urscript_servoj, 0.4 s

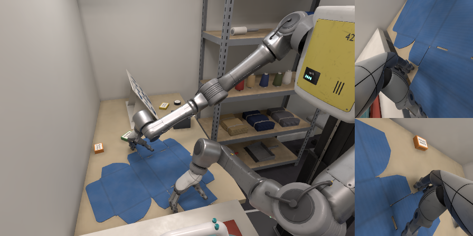R joints 43 16 -37 41 10 -71 59, 718 -326 28, -32 -10 -94, 79 -58 -21, 104, tips 9 -10 133, 24 112 135, 6 113 135, -11 113 131. L joints 42 18 -82 88 19 -86 87, 529 19 28, -23 18 -96, -97 -10 22, 104, tips 9 10 133, 24 -112 135, 6 -113 135, -11 -113 131. Torso joints 906. Base. Camera 644 498 700, -12 -85 -51, -99 14 0
servoj([0.7464, 0.2865, -0.6436, 0.7137, 0.1744, -1.2401, 1.0343]) # right
rq_move(0) # right
set_thumb([0.009, -0.010, 0.133]) # right
set_index([0.024, 0.112, 0.135]) # right
set_middle([0.006, 0.113, 0.135]) # right
set_ring([-0.011, 0.113, 0.131]) # right
servoj([0.7371, 0.3129, -1.4375, 1.5428, 0.3295, -1.5061, 1.5178]) # left
rq_move(0) # left
set_thumb([0.009, 0.010, 0.133]) # left
set_index([0.024, -0.112, 0.135]) # left
set_middle([0.006, -0.113, 0.135]) # left
set_ring([-0.011, -0.113, 0.131]) # left
set_torso([0.906])
set_base([0.000, 0.000, 0.0000])

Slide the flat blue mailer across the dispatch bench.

servoj([0.6402, 0.3458, -0.6201, 0.9344, 0.1629, -1.3621, 1.0667]) # right
set_index([0.027, 0.113, 0.135]) # right
set_middle([0.007, 0.113, 0.135]) # right
servoj([0.7295, 0.3197, -1.4611, 1.5996, 0.3236, -1.5396, 1.5301]) # left
set_index([0.025, -0.112, 0.135]) # left
set_torso([0.905])
set_base([0.000, 0.000, -0.0004])
